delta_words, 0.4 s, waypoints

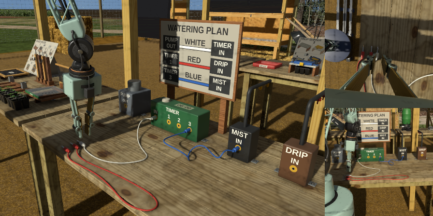R -313 467 1015, -10 99 12, 73 -1 68, 24. Base. Camera 538, 0 34 94, 100 -1 0

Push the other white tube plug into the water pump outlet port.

R left 2 down 43 near 4 ccw 1 tipleft 1 B500500500
